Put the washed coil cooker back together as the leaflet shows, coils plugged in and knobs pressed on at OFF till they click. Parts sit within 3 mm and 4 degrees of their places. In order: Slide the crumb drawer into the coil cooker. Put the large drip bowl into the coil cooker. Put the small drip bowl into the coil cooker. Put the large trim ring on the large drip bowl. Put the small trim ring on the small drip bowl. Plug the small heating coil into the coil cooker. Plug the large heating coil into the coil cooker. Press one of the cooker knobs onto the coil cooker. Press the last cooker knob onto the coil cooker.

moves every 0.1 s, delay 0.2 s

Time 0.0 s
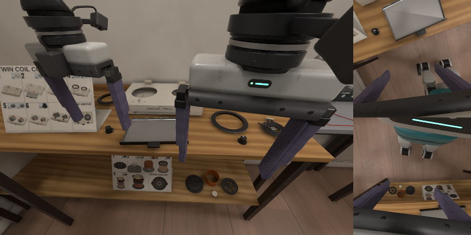C537 R520552282500600500402500522128e592496263 L453552311500600500598500478128e390491270 E513537

hold
B504500503
B516500511
B531501522
B544501531
B553502537
B556502539
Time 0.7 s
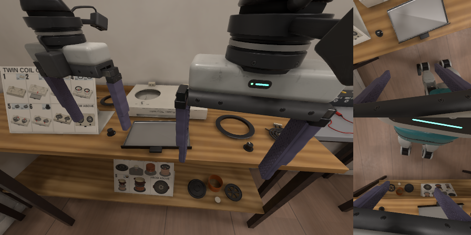C537 R520552282500600500402500522128e592496264 L453552311500600500598500478128e390491270 E513537

L499500500 B554502538
R499500500 B547501534
B536501526
B522501516
L501499498 B508500508
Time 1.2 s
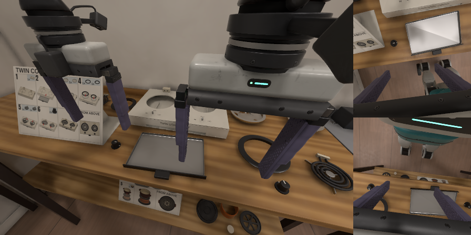C537 R520552282500600499402500522128e591496263 L452552311500600500598500478128e390491269 E513537

B502500513
R501499498 B505500529
L498500501 B510500547
R499501502 B513501557
L499501500 B514501559
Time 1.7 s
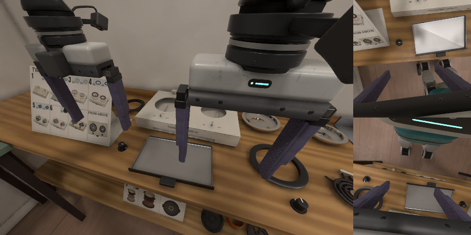C537 R520552282500600500402500522128e592496264 L452552311500600500598500478128e390491270 E513537

R499500500 B513500553
R500500500 B510500540
B505500522
hold
L501499499
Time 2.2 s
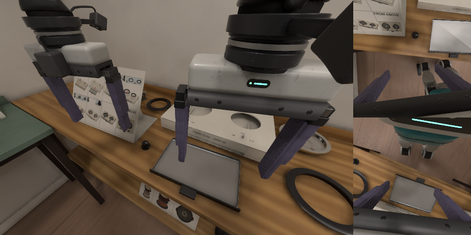C537 R520552282500600500402500522128e591496263 L452552311500600500598500478128e390491269 E513537

hold
hold
hold
hold
R501500500
